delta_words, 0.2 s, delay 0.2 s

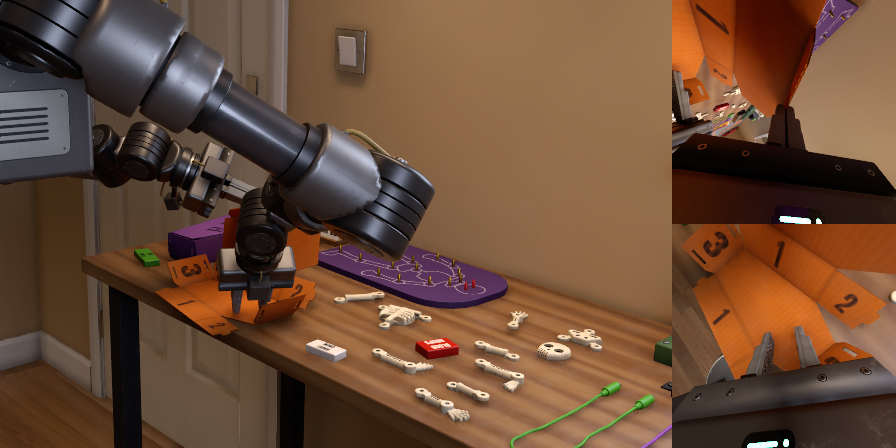R -118 511 1352, -14 80 58, 97 0 24, 30. L -108 380 1473, 91 40 10, 22 -67 71, 1. Base. Camera 1328, 1 27 96, 100 -3 0

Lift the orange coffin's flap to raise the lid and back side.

R down 12 tipnear 1 L left 34 up 4 near 43 tipaway 11 cw 2 tipright 9 close 1 B500500500
